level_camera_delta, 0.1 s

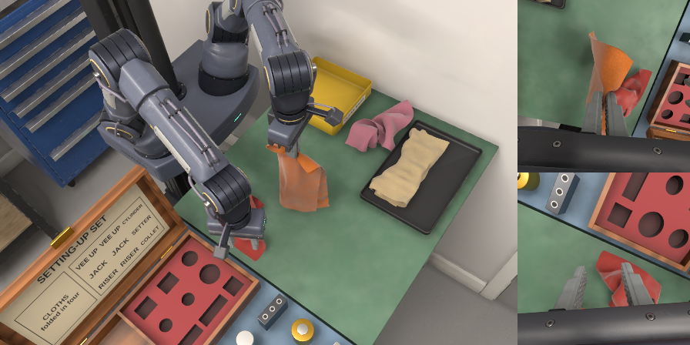R -130 919 432, 0 100 0, -99 0 15, 42. L -10 796 582, 0 100 0, -50 0 -87, 4. Camera 1091, -9 83 55, 99 10 0

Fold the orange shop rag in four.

R500500500 L495505482500508499496
